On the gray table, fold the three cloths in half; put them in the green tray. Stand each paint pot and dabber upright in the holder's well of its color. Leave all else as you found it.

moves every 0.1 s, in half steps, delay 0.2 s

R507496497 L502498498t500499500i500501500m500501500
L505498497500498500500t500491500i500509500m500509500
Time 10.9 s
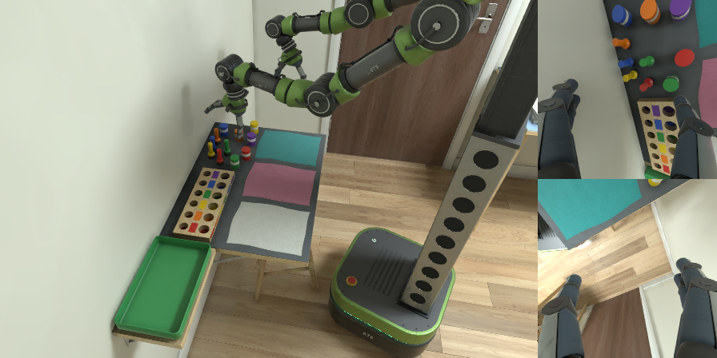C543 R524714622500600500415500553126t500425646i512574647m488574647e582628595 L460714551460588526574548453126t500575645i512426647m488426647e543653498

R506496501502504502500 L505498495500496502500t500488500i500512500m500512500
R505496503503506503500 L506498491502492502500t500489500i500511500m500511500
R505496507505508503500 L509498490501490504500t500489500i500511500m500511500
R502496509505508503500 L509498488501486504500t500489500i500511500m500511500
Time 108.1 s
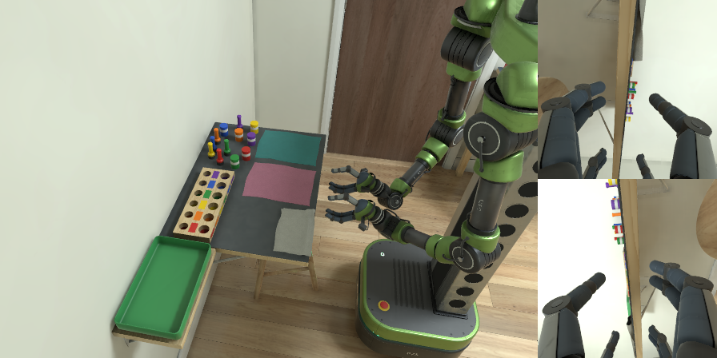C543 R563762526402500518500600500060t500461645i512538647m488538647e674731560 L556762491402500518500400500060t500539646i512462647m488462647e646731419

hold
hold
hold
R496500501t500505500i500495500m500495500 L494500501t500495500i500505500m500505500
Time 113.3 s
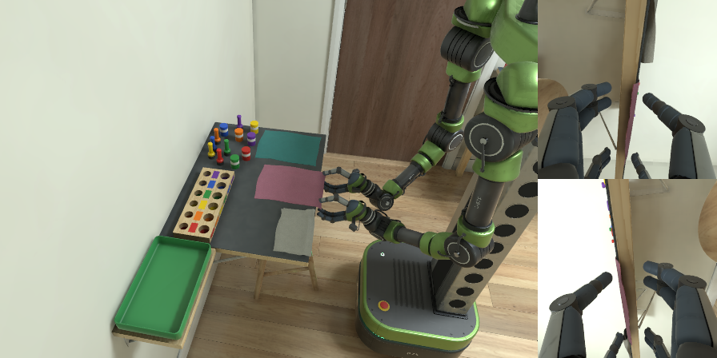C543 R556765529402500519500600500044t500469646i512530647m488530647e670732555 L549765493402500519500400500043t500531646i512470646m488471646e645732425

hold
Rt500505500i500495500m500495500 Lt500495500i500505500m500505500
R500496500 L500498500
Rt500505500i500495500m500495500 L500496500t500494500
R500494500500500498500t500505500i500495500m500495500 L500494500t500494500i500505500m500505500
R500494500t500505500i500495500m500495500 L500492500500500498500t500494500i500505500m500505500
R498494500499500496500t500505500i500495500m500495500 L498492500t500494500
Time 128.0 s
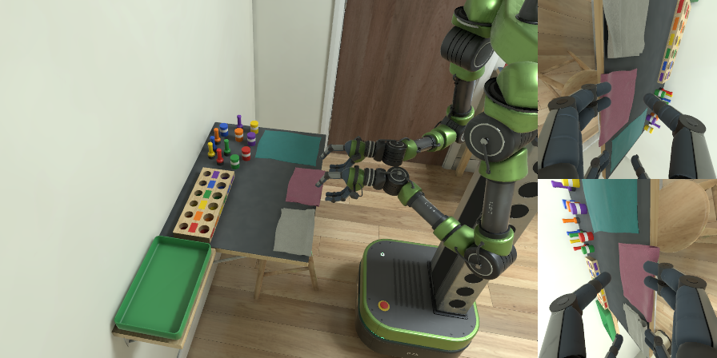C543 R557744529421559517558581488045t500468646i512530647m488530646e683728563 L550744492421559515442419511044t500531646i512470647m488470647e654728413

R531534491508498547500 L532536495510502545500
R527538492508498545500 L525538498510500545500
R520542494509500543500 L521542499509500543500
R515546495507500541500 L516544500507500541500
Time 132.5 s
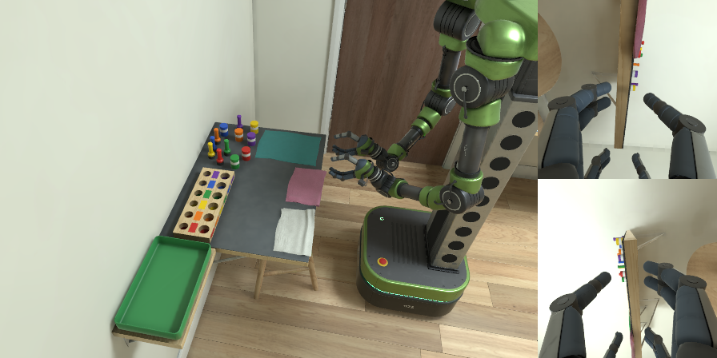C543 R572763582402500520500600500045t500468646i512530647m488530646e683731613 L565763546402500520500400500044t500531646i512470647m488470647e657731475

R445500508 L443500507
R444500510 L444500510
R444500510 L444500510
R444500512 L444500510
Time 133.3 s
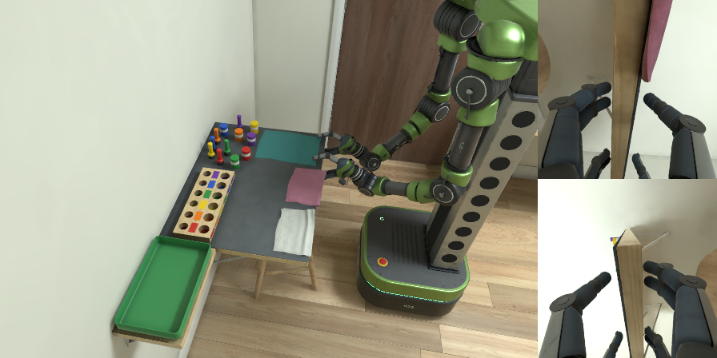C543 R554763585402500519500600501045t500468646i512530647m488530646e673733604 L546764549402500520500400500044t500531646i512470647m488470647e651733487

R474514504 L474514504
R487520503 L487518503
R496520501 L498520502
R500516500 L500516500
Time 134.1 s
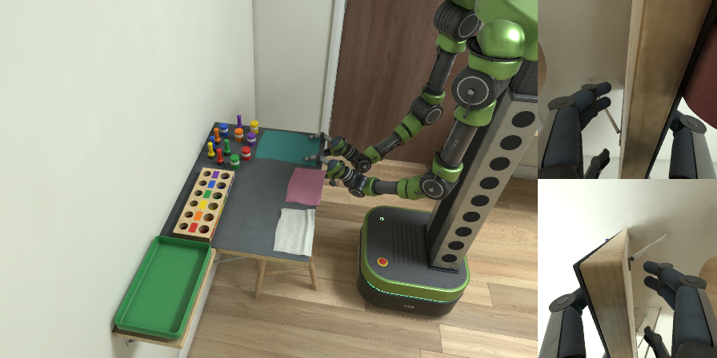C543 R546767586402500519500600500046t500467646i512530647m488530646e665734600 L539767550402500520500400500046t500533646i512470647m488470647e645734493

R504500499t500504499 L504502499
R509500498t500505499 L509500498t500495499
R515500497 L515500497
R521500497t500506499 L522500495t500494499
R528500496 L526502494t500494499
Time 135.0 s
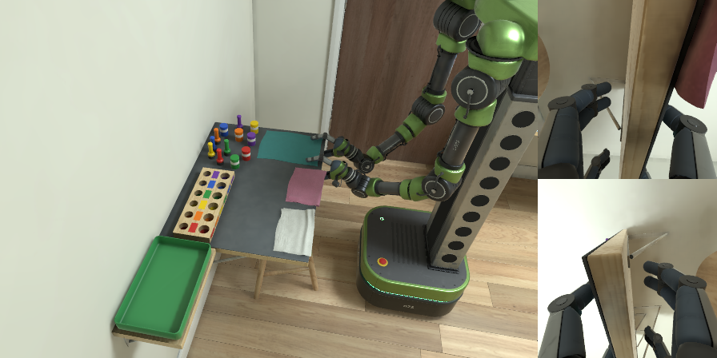C543 R550767585402500519500600500046t500467646i512530647m488530646e669734602 L543768550402500520500400500047t500534646i512470647m488470647e648733491

R534502495t500508498 L534500493
R534502495 L535502492t500492498
R534502495 L535502492t500492498
R532502495t500509499 L532502493t500492498
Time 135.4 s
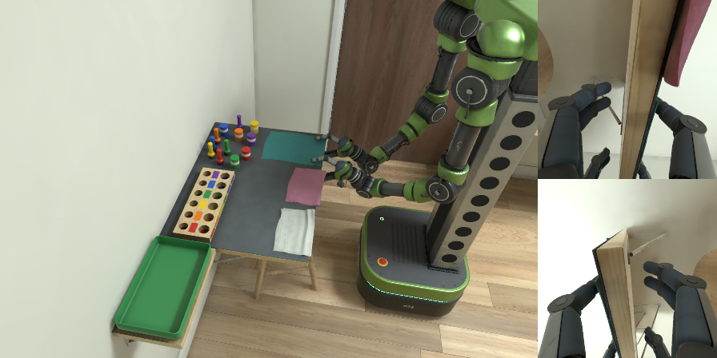C543 R554767584402500519500600500046t500467645i512530647m488530646e671733603 L547767549402500520499400500046t500533646i512470647m488470647e650733489

R530502495t500509498 L530504493t500491498
R524504495 L526504494
R519504498t500509498 L522502495
R515504499
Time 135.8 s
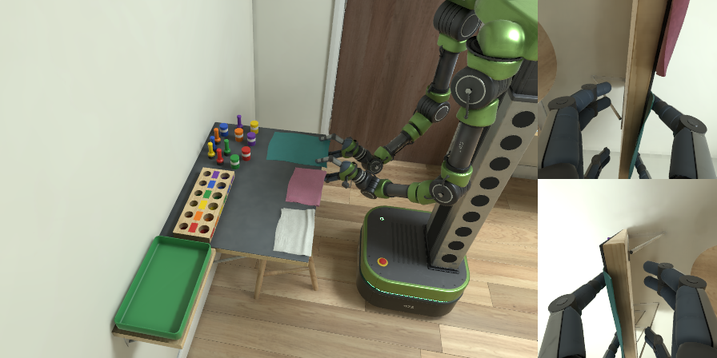C543 R558767583402500519500600500045t500468646i512530647m488530646e674733605 L551767548402500520499400500045t500532645i512470647m488470647e652733486

hold
R508494500t500510498 L507496497t500491498
R508488500 L507488497
R511484498 L511486496t500491498
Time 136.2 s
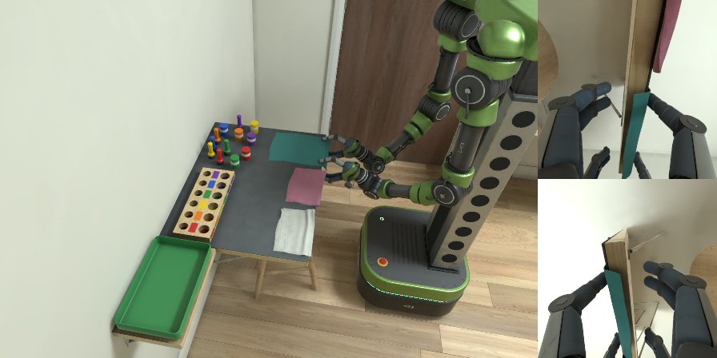C543 R560767583402500519500600500045t500468646i512530647m488530646e675733606 L553767548402500520500400500045t500532645i512470647m488470647e653733484

R515488497 L515486497
R523492497 L522490495
R530496496t500502500 L528494494t500498500
R528496496t500499500 L528498494t500501501
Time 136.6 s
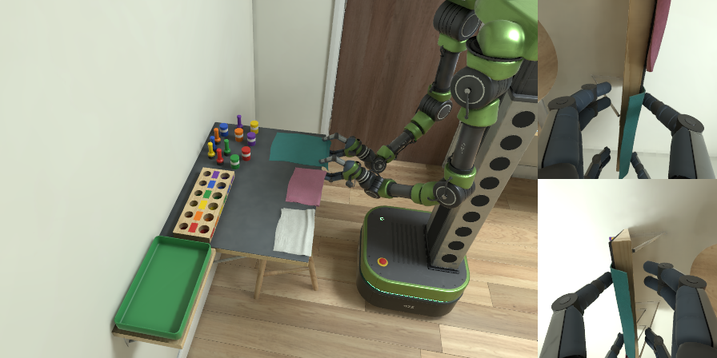C543 R561765583402500519500600500039t500474644i512530647m488530646e677733607 L554766547402501520499400500039t500526644i512470647m488470647e654733483

R522498495t500496501 L521498497t500505502
Rt500494501 L513498499t500506501
Rt500494501 Lt500506501
hold
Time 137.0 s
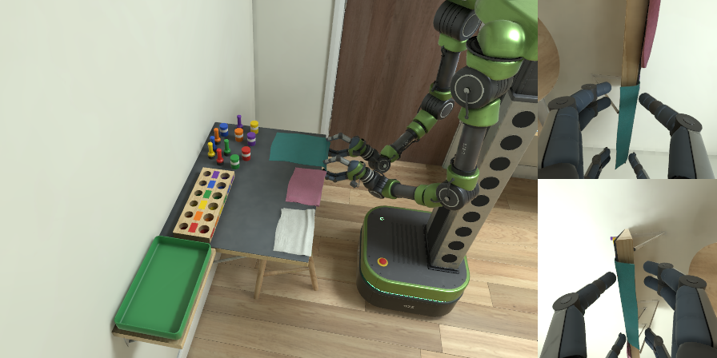C543 R565765582402500519500600500038t500475644i512530647m488530646e679732609 L558765546402501520499400500038t500525645i512470647m488470647e656732480

R502498500
hold
hold
R500498500t500501500i500498499m500499500 L500498500t500498500i500502500m500502500
R498496500t500505500i500495499m500496500 L498496500t500495500i500505500m500505500
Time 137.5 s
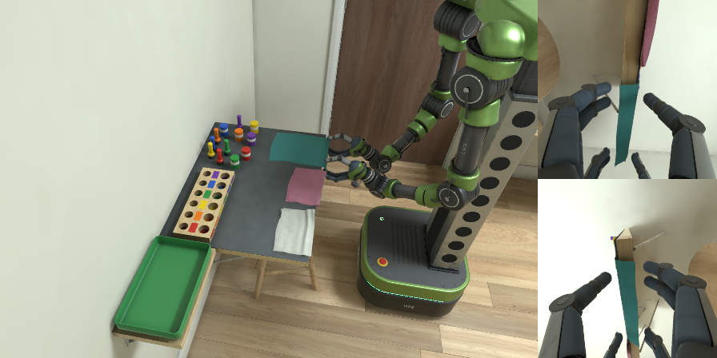C543 R566765582402500519500600500044t500469645i512530647m488530646e680732609 L559765546402500520500400500044t500531646i512470647m488470647e656732479

R498494500i500495500 L498494500t500495500i500505500m500505500
R498494500t500505500m500496500 L500494500t500495500i500505500m500505500
R500494500t500505500i500496500m500496500 L500494500t500495500i500505500m500505500
R502494500t500504500i500495500m500496500 L502494500t500495500i500505500m500505500
R502494500t500504500i500495500m500496500 L502494500t500495500i500505500m500505500
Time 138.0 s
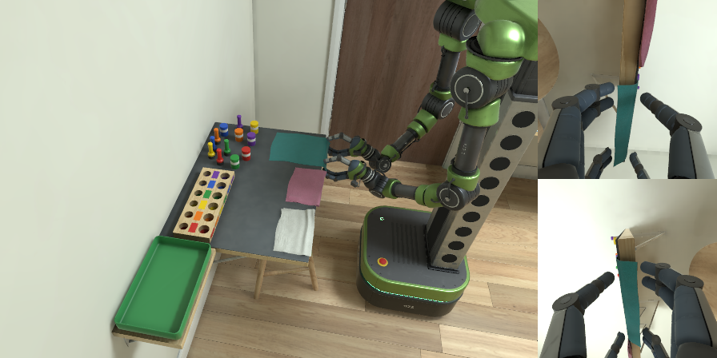C543 R565764582402500519500600500034t500474645i512525647m488527646e680732609 L559764546402500520500400500033t500526646i512475647m488475647e656732479

R504494499t500504500i500496500m500496500 L504494499t500495500i500505500m500505500
R504494499t500504500i500495500m500496500 L506494499t500495500i500505500m500505500
R507494497t500504500i500495500m500496500 L507494497t500495500i500505500m500505500
R509494498t500504500m500496500 L509494498t500495500i500505500m500505500
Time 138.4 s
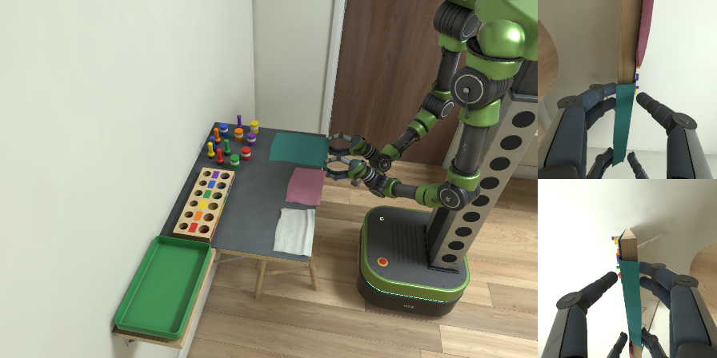C543 R566763582402500519500600501025t500479645i512520646m488522646e680732610 L559763546402500520499400500022t500520646i512481647m488481647e656732479

R509494498t500504500i500495500m500496500 L509494498t500495500i500505500m500505500
R508494500t500504500i500495500m500496500 L508492500t500495500i500505500m500505500
R508494500t500504500i500495500m500496500 L506492499t500495500i500505500m500505500
R506494499t500504500i500495500m500496500 L504494499t500495500i500506500m500505500
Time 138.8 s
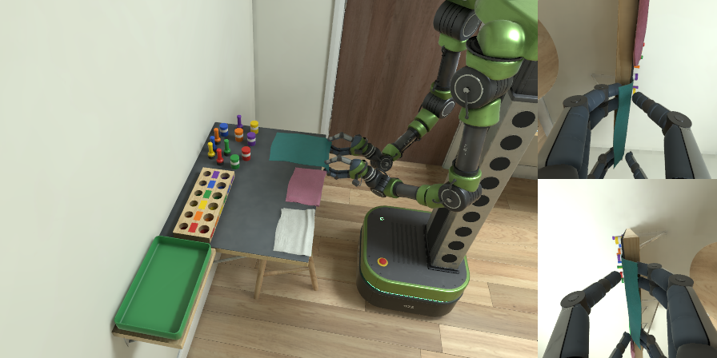C543 R567762582402500519500600500015t500484645i512515646m488518646e681732611 L560763546402500520500400500011t500514646i512486647m488486647e657732477

R504494499t500504500i500495500m500496500 L504494499t500495500i500506500m500505500
Rt500504500i500495500m500496500 Lt500495500i500506500m500505500
Rt500504500i500495500m500496500 Lt500494500i500506500m500505500
Rt500504500i500495500m500496500 Lt500494500i500506500m500506500
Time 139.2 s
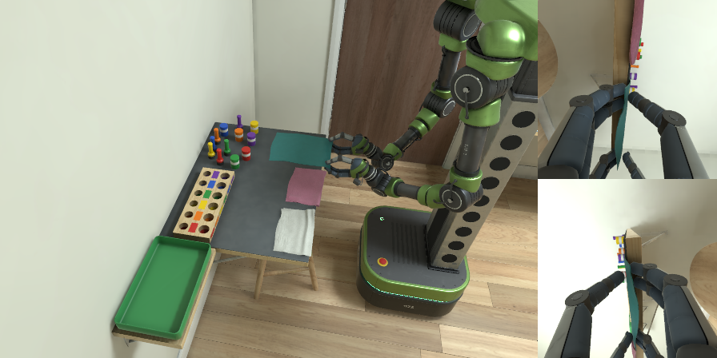C543 R567762582402500519500600500007t500488645i512510647m488514646e682732611 L561762546402500520500400500001t500509646i512492647m488491647e657731477

Rt500504500i500495500m500496500 Lt500494499i500507499m500506499
Rt500505500i500495500m500496500 Lt500495498i500505498m500503499
Rt500505500i500494499m500496500 Lt500483491i500514493m500512494
Rt500506499m500495500 Lt500473484i500523488m500520489
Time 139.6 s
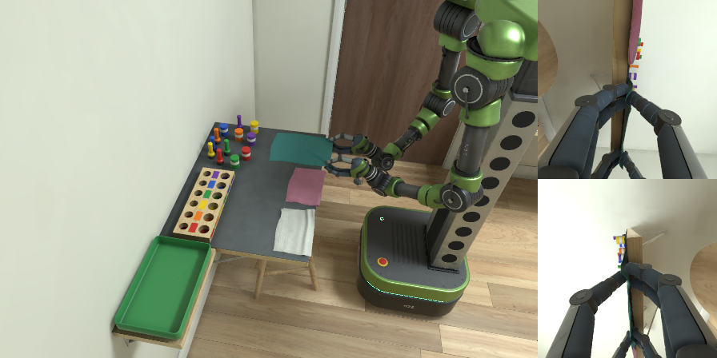C543 R567761582402500519500600500000t500492646i512506648m488509646e682732611 L561761546402500520500400500000t500507648i512494649m488494648e657731476

Rt500501499i500496499m500495500 Lt500467477i500529483m500526485
Ri500496498m500493499 Li500528484
Rm500492499 Lt500468478
Rt500511496i500491496m500493497 Lt500468479m500523487
Rt500522489i500483492m500485492
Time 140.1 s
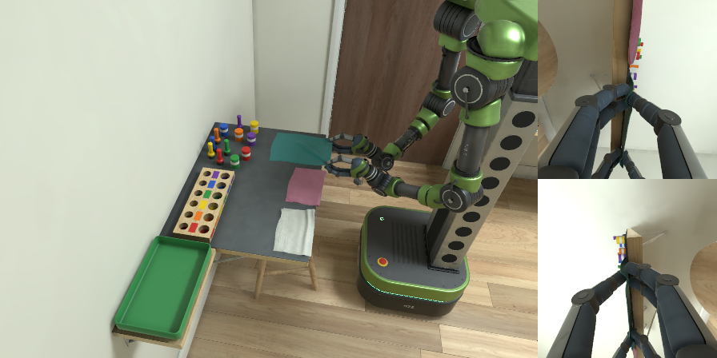C543 R567761582402500519500600500000t500491647i512505648m488506648e682732611 L561761546402500520500400500000t500505646i512494648m488497646e657731476

Rt500532480i500475486m500478486
Rt500532479i500474485m500476485
hold
hold
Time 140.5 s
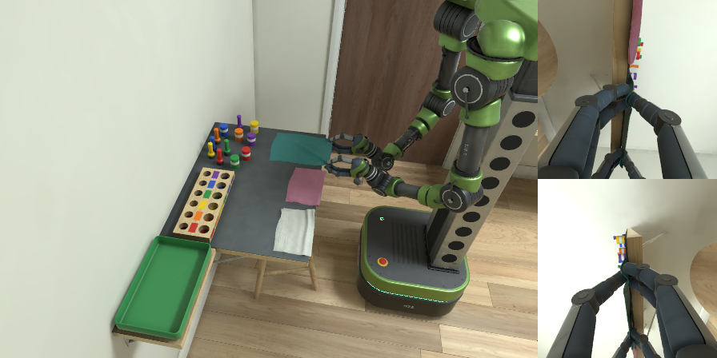C543 R567761582402500519500600500000t500494645i512502647m488506647e682732611 L561761546402500520500400500000t500505646i512494648m488497646e657731476

hold
Ri500477486m500476487
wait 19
R504494499498500498500 L504494499498500498500
R509488498497500493500 L509488498499500494500
R515478497497500487500 L513480497499498487500
R519472496496500481500 L517472496498500483500
R526462496495500476500 L524464495495500476500
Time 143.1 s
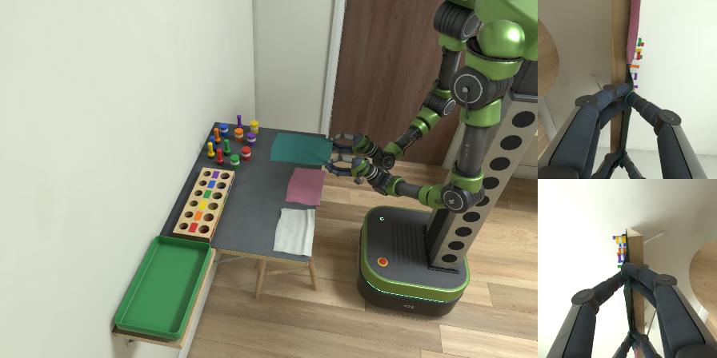C543 R568760581402502519502600500000t500494645i512502647m488506647e683732612 L561761546402503520497400500000t500505646i512494648m488497646e658731475

R528456494494500472500 L526456494494500472500
R528450494495500470500 L528450496493500470500
R526448496495500468500 L526446496493500468500
R524446495493500468500t500529481 L524444495493500468500
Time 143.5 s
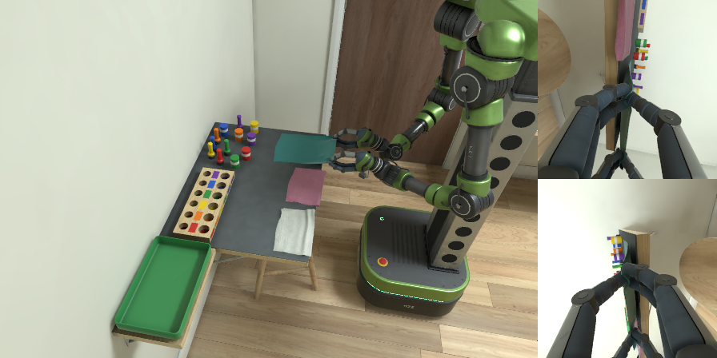C543 R572755581403516519516599497000t500494645i512502647m488506647e689729619 L565755545403516519484401503000t500505646i512494648m488497646e661729468

R522444495493500466500 L522444495495500468500
R521442497493500466500 L519442496495500468500
R519442496493500468500 L519442496493500468500
R519444498493500468500 L517444498493502466500
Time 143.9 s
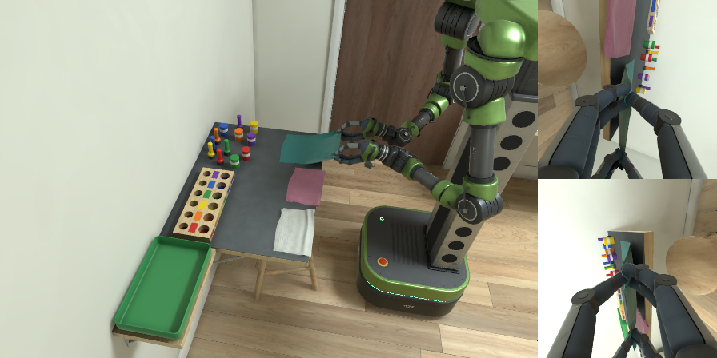C543 R576746580409537518536593493000t500494645i512501646m488506647e694726627 L569746544409537517464407507000t500505646i512494648m488497646e663725457

R517444498493500468500 L517444498493502466500
R517444498495500466500 L517444498493500466500
R515446497495498468500 L517446496493500468500
R515448497495498468500 L515448495493500468500
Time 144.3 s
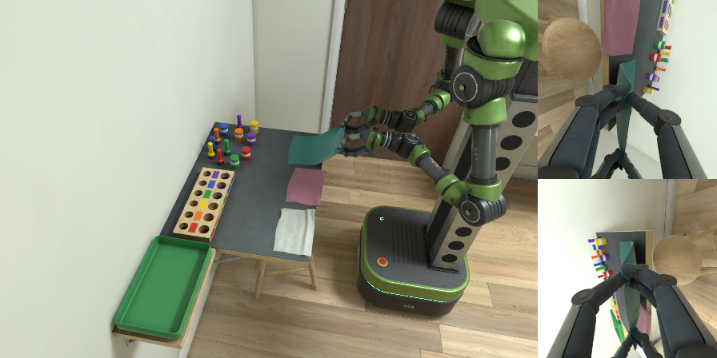C543 R579737579417554517553584489000t500494645i512501646m488506647e695725629 L572737544417554516447416510000t500505646i512494648m488497646e663724455

R515452497495500470500 L515452497495500470500
R513460497494500474500 L511460498496500474500
R509470498495500478500 L509470498497500479500
R500484500496500483500 L500484500496500483500
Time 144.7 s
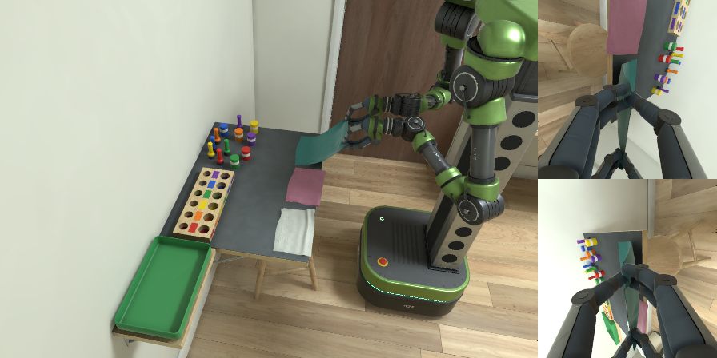C543 R581730579427566515565575487000t500494645i512501646m488506647e694726627 L574730544427567514435425512000t500505646i512494648m488497646e663725457

R491494502498500483500 L493494503497500485500
R483504504497500479500 L483504504496500481500
R474510506496500474500 L474510506496500474500
R467514509495500470500 L466514507495500468500
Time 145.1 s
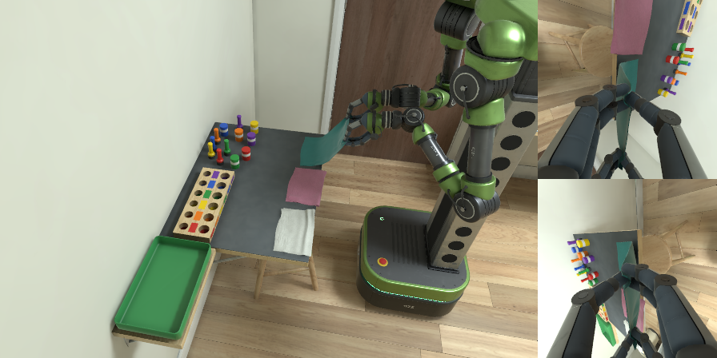C543 R581728579435575513574566486000t500494645i512501646m488506647e691728622 L574728544435575513426434514000t500505646i512494648m488497646e662727463

R463516510493500466500 L461516508493500466500
R459516509492500463500 L459516509492502463500
R459514509492500461500 L459514509492502461500
R459514509492500461500 L459514509492500461500
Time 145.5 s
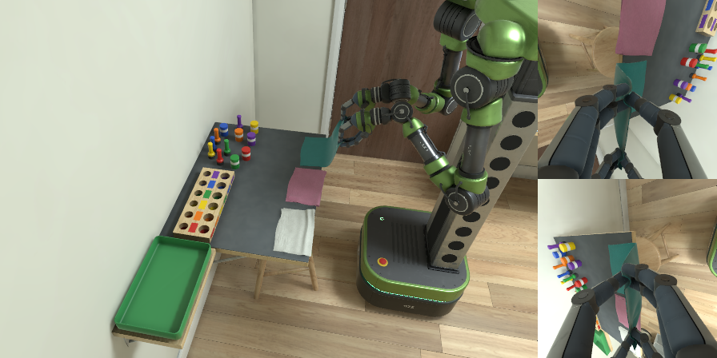C543 R575731580450586510585551483000t500494645i512501646m488506647e683732611 L568731545450586510415449516000t500505646i512494648m488497646e659731477

R459512509492500461500 L459512509492500461500
R459512509492500461500 L459512507492500461500
R459510509492500461500 L459510507492500461500
R459508509494500462500 L459510507492500461500
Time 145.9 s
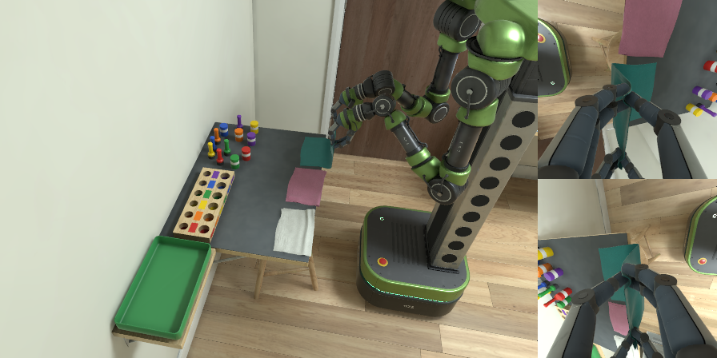C543 R569734581468595506593533481000t500494645i512501646m488506647e673733604 L562734546468594506407467518000t500505646i512494648m488497646e651733488

R459508509494500462500 L459510507492500461500t500469479
R459510507492500463500 L459510507492500463500
R461510508492500463500 L459510507492500463500
R461512508492500463500 L461512508492500461500
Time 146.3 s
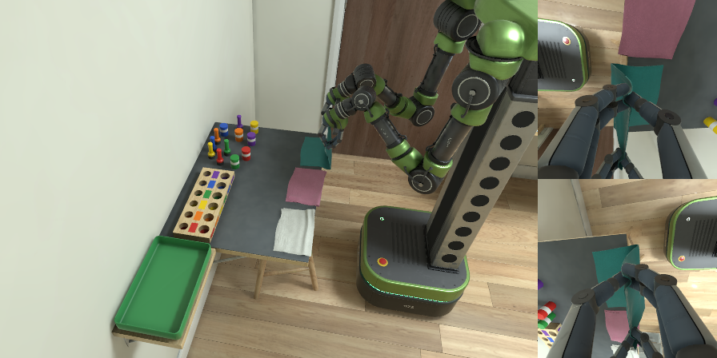C543 R563736583489599502598511481000t500494645i512501646m488506647e656733598 L556736548489599502402489519000t500505646i512494648m488497646e637733500

R463514508492500461500 L461514508494500462500
R463520508492500461500 L464518506494500462500
R463524508492500461500 L464522506494500464500
R463526508494500462500 L464526506492500463500
